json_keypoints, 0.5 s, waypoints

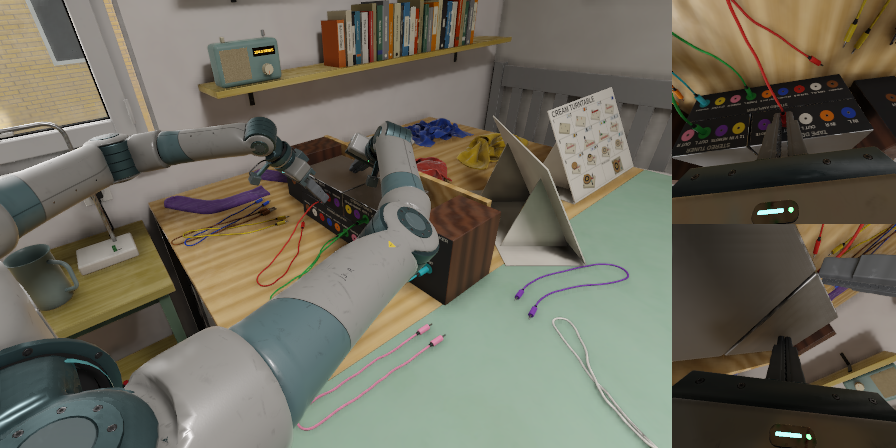R 919 86 179, 48 68 -56, -41 73 54, 0. L 804 128 129, 55 -19 -81, 34 94 1, 10. Base. Camera 90 -425 595, 69 49 -53, 55 -83 -7
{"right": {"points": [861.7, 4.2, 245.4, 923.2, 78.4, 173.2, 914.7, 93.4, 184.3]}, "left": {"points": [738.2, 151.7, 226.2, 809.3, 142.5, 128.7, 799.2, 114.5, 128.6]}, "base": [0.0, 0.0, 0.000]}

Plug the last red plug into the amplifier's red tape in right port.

{"right": {"points": [863.1, 6.1, 228.5, 923.3, 76.2, 150.7, 912.7, 96.1, 165.1]}, "left": {"points": [735.8, 153.3, 230.5, 808.2, 149.2, 132.8, 794.4, 110.9, 132.6]}, "base": [0.1, 0.0, 0.000]}
